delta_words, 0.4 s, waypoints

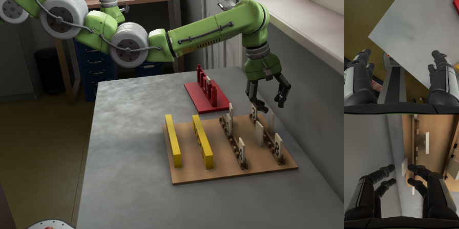R 237 489 954, 25 97 2, -97 25 -5, 27, tips 19 -22 146, 18 21 147, -18 22 146, -18 -22 147. L -236 416 1325, 0 100 0, 78 0 -62, 126, tips 18 74 147, 18 -74 147, -18 -74 147, -18 74 147. Base. Camera 1389, -4 47 88, 100 8 0

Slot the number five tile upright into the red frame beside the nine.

R right 2 down 16 near 2 tipaway 0 close 8t500504500i500495500m500495500r500505500 L right 0 tipaway 0 B500500500
